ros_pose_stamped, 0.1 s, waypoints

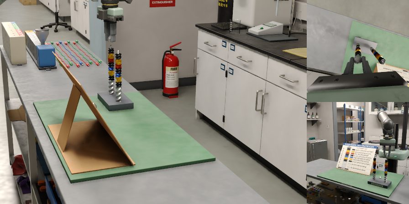R 650 193 269, 0 0 -100, 35 -94 0, 23. Base. Camera 97 -1693 661, 35 88 -32, 93 -36 1
pose: {position: {x: 0.6504, y: 0.1934, z: 0.2690}, orientation: {x: 0.984, y: 0.179, z: -0.001, w: 0.001}}
gripper: {position: 0.0227}
base: {forward: 0.0000, left: 0.0000, turn_left: 0.000}

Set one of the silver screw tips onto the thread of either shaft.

pose: {position: {x: 0.6499, y: 0.1927, z: 0.2533}, orientation: {x: 0.985, y: 0.175, z: 0.000, w: 0.001}}
gripper: {position: 0.0000}
